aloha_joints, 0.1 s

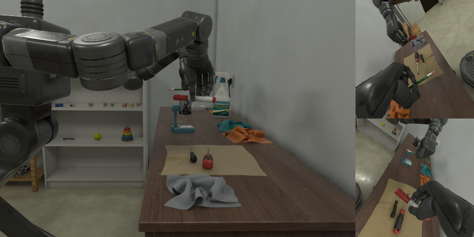R joints 83 34 -65 87 96 -75 -25, 519 -80 1012, 0 0 -100, 25 97 0, 12, tips 15 32 125, 21 60 125, 4 58 125, -12 55 122, -28 55 109. L joints 66 36 -37 86 89 -95 -40, 513 183 1003, 0 0 -100, -17 98 0, 0, tips 18 -37 106, 20 -54 108, 6 -45 62, -10 -43 56, -22 -42 51. Torso joints 276. Base. Camera 429 -964 1108, 5 98 -18, 100 -4 1
[1.159, 0.636, -0.643, 1.499, 1.553, -1.659, -0.695, 0.00, 0.018, -0.037, 0.106, 0.020, -0.054, 0.108, 0.006, -0.045, 0.062, -0.010, -0.043, 0.056, -0.022, -0.042, 0.051, 1.449, 0.593, -1.131, 1.519, 1.672, -1.316, -0.437, 0.12, 0.015, 0.032, 0.125, 0.021, 0.060, 0.125, 0.004, 0.058, 0.125, -0.012, 0.055, 0.122, -0.028, 0.055, 0.109, 0.276, 0.000, 0.000, 0.000]

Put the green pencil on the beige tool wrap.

[1.155, 0.640, -0.641, 1.508, 1.543, -1.648, -0.671, 0.00, 0.019, -0.040, 0.104, 0.020, -0.049, 0.105, 0.006, -0.045, 0.062, -0.010, -0.043, 0.056, -0.022, -0.042, 0.051, 1.447, 0.596, -1.136, 1.531, 1.655, -1.304, -0.403, 0.00, 0.015, 0.050, 0.119, 0.021, 0.051, 0.122, 0.004, 0.052, 0.123, -0.012, 0.052, 0.121, -0.027, 0.056, 0.109, 0.276, 0.000, 0.000, 0.000]
